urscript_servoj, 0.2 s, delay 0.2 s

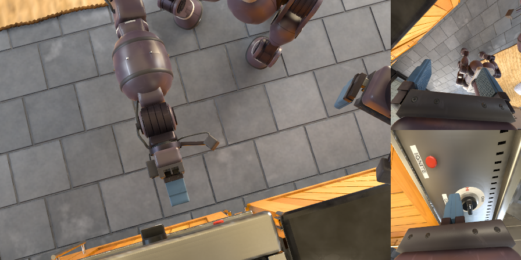R joints 65 5 -30 74 15 -6 90, 781 177 744, 70 71 1, -2 1 100, 0. L joints -4 100 58 130 108 -98 48, 513 375 1004, 0 0 -100, 0 -100 0, 94. Torso joints 83. Camera 752 186 1605, -13 -6 -99, -49 87 1
servoj([1.1429, 0.0898, -0.5288, 1.2941, 0.2659, -0.1024, 1.5672]) # right
rq_move(255) # right
servoj([-0.0682, 1.7409, 1.0115, 2.2736, 1.8807, -1.7075, 0.8415]) # left
rq_move(0) # left
set_torso([0.083])

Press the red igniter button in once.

servoj([1.1436, -0.0778, -0.4987, 1.0848, 0.1955, 0.0279, 1.4912]) # right
servoj([-0.0684, 1.7400, 1.0112, 2.2740, 1.8798, -1.7076, 0.8413]) # left
